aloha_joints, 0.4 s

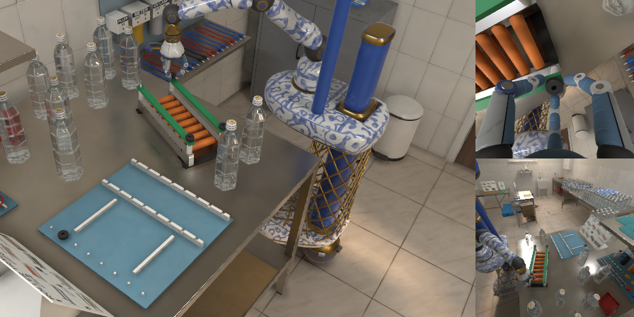R joints -51 46 -13 66 10 69 108, 476 404 136, 1 0 -100, 35 -94 0, 36, tips 0 -26 146, 22 13 146, -23 13 146. Torso joints 577. Base. Camera -660 1675 1200, 40 -64 -66, -80 -59 9
[-0.893, 0.794, -0.223, 1.153, 0.168, 1.205, 1.894, 0.25, 0.000, -0.026, 0.146, 0.022, 0.013, 0.146, -0.023, 0.013, 0.146, 0.577, 0.000, 0.000, 0.000]

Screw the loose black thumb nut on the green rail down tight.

[-0.787, 0.784, -0.032, 1.155, 0.025, 1.197, 1.081, 0.27, 0.000, -0.027, 0.146, 0.023, 0.014, 0.146, -0.024, 0.014, 0.146, 0.577, 0.000, 0.000, 0.000]
